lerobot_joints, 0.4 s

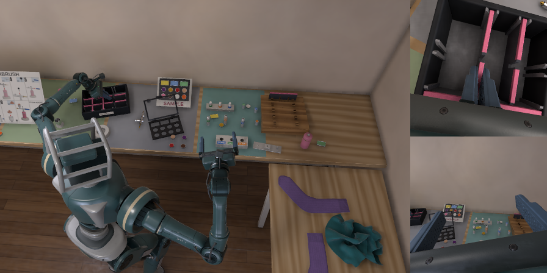R joints 30 76 33 113 -70 67 -14, 385 -356 1344, 82 57 -7, 56 -79 24, 110. L joints 64 68 -64 64 -73 68 -57, 545 484 890, 38 -37 -85, -71 -71 -1, 5. Torso joints 359. Base. Camera -252 -738 2424, 47 32 -82, 56 -83 -1
{"right_j1.pos": 30.2, "right_j2.pos": 76.5, "right_j3.pos": 33.1, "right_j4.pos": 112.9, "right_j5.pos": -70.2, "right_j6.pos": 66.8, "right_j7.pos": -13.7, "right_grip.pos": 100, "left_j1.pos": 63.6, "left_j2.pos": 68.4, "left_j3.pos": -63.9, "left_j4.pos": 64.5, "left_j5.pos": -72.8, "left_j6.pos": 67.7, "left_j7.pos": -57.0, "left_grip.pos": 5, "t1.pos": 358.9, "forward.pos": 0.0, "left.pos": 0.0, "turn_left.pos": 0.0}

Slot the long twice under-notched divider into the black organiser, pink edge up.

{"right_j1.pos": 30.2, "right_j2.pos": 76.5, "right_j3.pos": 33.1, "right_j4.pos": 112.9, "right_j5.pos": -70.2, "right_j6.pos": 66.8, "right_j7.pos": -13.7, "right_grip.pos": 100, "left_j1.pos": 63.5, "left_j2.pos": 68.5, "left_j3.pos": -63.9, "left_j4.pos": 64.5, "left_j5.pos": -72.8, "left_j6.pos": 67.6, "left_j7.pos": -57.0, "left_grip.pos": 15, "t1.pos": 358.9, "forward.pos": 0.1, "left.pos": 0.0, "turn_left.pos": 0.0}
